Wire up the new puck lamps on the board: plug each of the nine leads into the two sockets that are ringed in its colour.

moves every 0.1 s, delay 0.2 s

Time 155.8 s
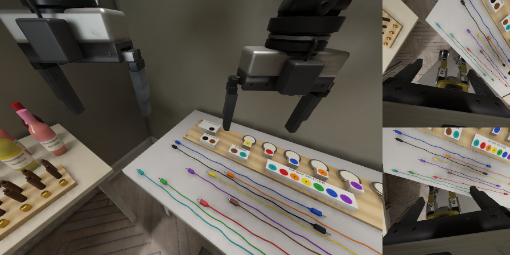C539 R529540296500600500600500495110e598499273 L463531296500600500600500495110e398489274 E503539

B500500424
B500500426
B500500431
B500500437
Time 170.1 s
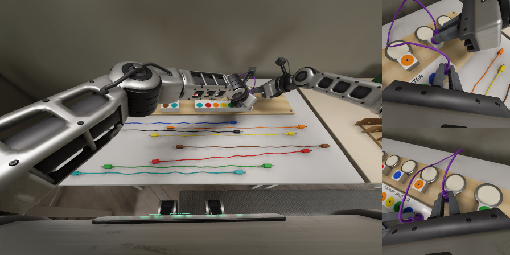C555 R572604376460571558582499557012e611543278 L562604356558570541557500418012e470542300 E499555

R501521497496500498500 L497518499
R501522497 L497519499
R500521498
hold
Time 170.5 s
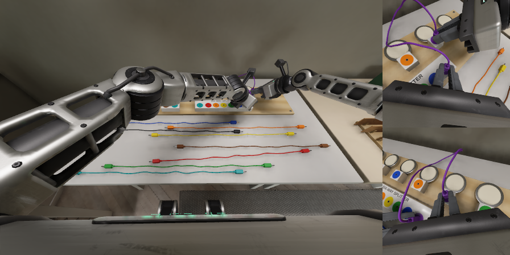C554 R573606377460571559582498557012e611544279 L562605356558570541557500418012e472544300 E499555

R501519497495499498500
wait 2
R500509498497499500500 L498509499498499502500
R500501499499499501510 L499501499499499501510
R500500500 L500500499
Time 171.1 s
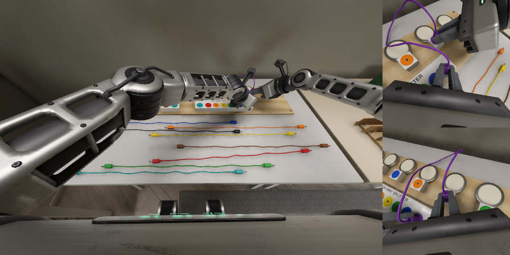C554 R573605377460571558582499557012e611544279 L562604356558570541557500418012e471543300 E499555

R500499500 L500499499500500500500
hold
hold
R501499499 L499499500
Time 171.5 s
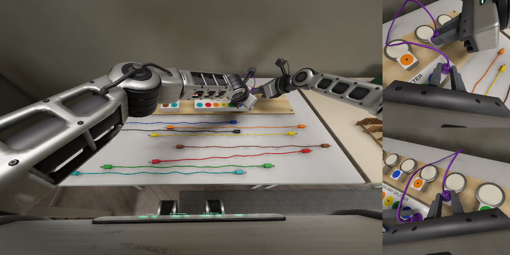C555 R572605376459571558582500558022e611544277 L562604355558570541558500418022e470542300 E499555

R502496498 L497496499
R503485494e507489494 L492485496e487482508
R505473489e512482488 L484474493e478470513
R504465482 L472465490500500501500
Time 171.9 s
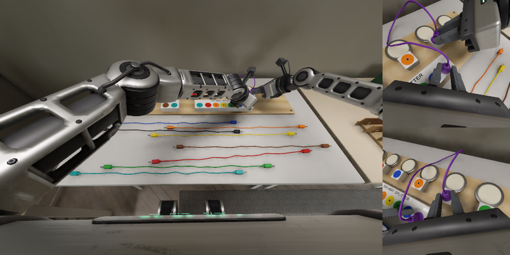C555 R572603375459571557581500558022e612542276 L561602354558571541558500418022e467538302 E499555

R501463478499499498500 L461463487499501502500
R497466475497497494500 L451466487497502506500
R493470474494494489500 L445471487496504512500e455463501
R489476474491491484500 L443477487494506518500e465466497
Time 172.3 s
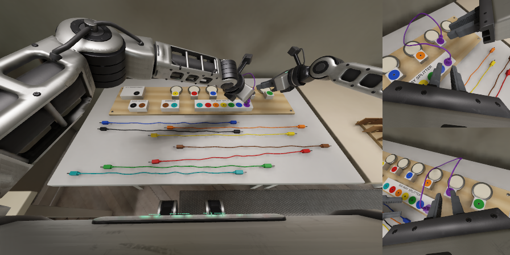C555 R574590368460572557581499558022e617535270 L550589351557571541557501418022e454526306 E499555

R487482474489489480500 L441482487492507522500e470471494
R486487474488489479500 L439486487492507523500e474476493
R485489474488489478510 L438489487492507523510e477481493
R484492476489488478500 L437493488491508524500e480485493
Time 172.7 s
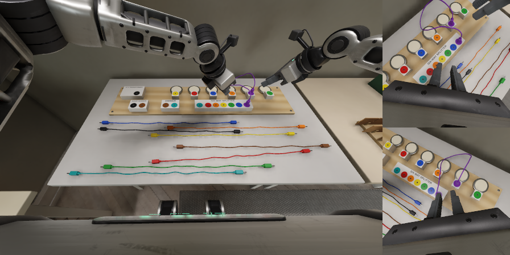C555 R570579357472585544572489568022e618528269 L525578345541586531551507414022e437512305 E499555

R485495478489488478500 L436496489491508524500e484486493
R485499480488488478500 L436499490491507524500e485489493
R485501482488489478500 L435502491492507524500e487492494
R485504484488489478500 L434505492492508524500e488494495
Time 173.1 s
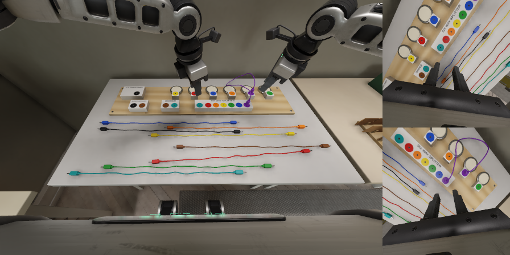C555 R563575345500597523552480583032e610521280 L494575340507598516536513407032e426503301 E499555

R486507486489489478500 L434508493491508524500e489495495
R486510489489489478500 L434511495491507524500e491499497
R487513491489489478500 L433514496492507524500e492502498
R487517493488489479500e457497526 L434517497492507523500
